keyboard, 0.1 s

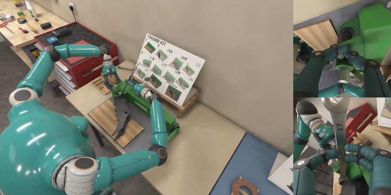R -112 713 757, -69 8 72, 53 73 43, 11, tips 0 -15 130, 12 13 131, -12 13 131. L -216 774 764, 15 88 -45, 90 7 43, 0, tips 0 10 144, 12 4 141, -12 -16 146. Base. Camera 900, 0 75 66, 100 0 0

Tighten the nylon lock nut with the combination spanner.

R> a1 r1 x11
